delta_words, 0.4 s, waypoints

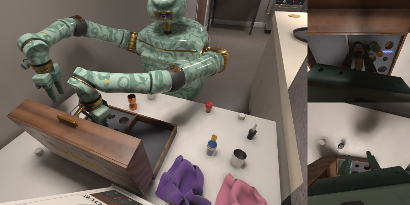R -425 428 581, 0 100 0, 4 0 100, 46. L -217 481 429, 0 100 0, -79 0 62, 31. Base. Camera 584, -3 64 77, 100 5 0

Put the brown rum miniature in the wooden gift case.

R left 7 away 1 cw 1 L left 2 down 7 tipaway 0 close 4 B500500500
